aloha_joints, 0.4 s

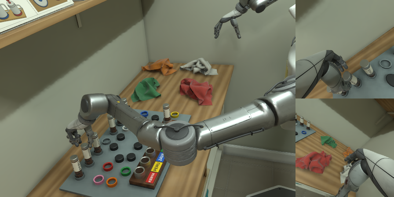R joints 22 138 -15 137 103 -37 48, 471 -399 1102, 0 0 -100, 100 0 0, 104, tips 9 -10 133, 25 112 135, 7 113 135, -11 113 131. L joints 62 63 -52 74 63 -63 34, 803 476 925, 0 0 -100, -99 -14 0, 41, tips 14 -22 134, 26 -79 135, 7 -79 135, -11 -43 71. Torso joints 621. Base. Camera 64 1085 1602, 48 -73 -49, -86 -49 -12
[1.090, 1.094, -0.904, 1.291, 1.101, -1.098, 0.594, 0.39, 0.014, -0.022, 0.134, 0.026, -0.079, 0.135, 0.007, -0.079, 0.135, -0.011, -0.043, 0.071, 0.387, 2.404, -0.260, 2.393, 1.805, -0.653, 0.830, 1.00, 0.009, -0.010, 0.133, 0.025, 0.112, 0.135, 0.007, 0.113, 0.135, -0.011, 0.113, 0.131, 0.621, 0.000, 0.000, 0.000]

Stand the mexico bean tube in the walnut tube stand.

[1.062, 1.084, -0.906, 1.291, 1.079, -1.069, 0.605, 0.15, 0.016, -0.042, 0.130, 0.025, -0.067, 0.134, 0.007, -0.067, 0.132, -0.011, -0.043, 0.069, 0.387, 2.404, -0.260, 2.393, 1.805, -0.653, 0.830, 1.00, 0.009, -0.010, 0.133, 0.025, 0.112, 0.135, 0.007, 0.113, 0.135, -0.011, 0.113, 0.131, 0.621, 0.000, 0.000, 0.000]
